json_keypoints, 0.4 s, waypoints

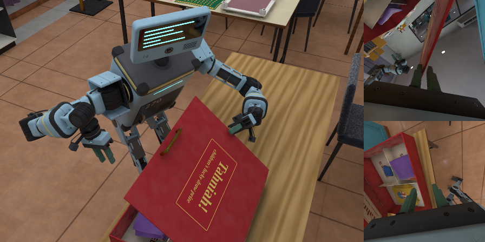R 357 -440 1078, 29 14 -95, -86 -39 -32, 40. L 547 22 1076, 16 -96 23, 60 28 75, 13. Base. Camera 1200 -773 2056, -57 47 -67, 64 77 0
{"right": {"points": [321.5, -456.3, 1191.7, 382.3, -427.9, 1087.9, 330.8, -451.1, 1068.5]}, "left": {"points": [527.1, 137.3, 1049.2, 556.8, 26.7, 1088.8, 536.8, 17.4, 1063.8]}, "base": [0.0, 0.0, 0.000]}

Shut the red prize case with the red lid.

{"right": {"points": [321.7, -457.0, 1191.7, 382.4, -428.1, 1087.9, 331.0, -451.5, 1068.6]}, "left": {"points": [506.8, 128.5, 1018.9, 530.0, 15.1, 1054.8, 514.8, 7.8, 1026.4]}, "base": [-0.1, 0.1, 0.000]}
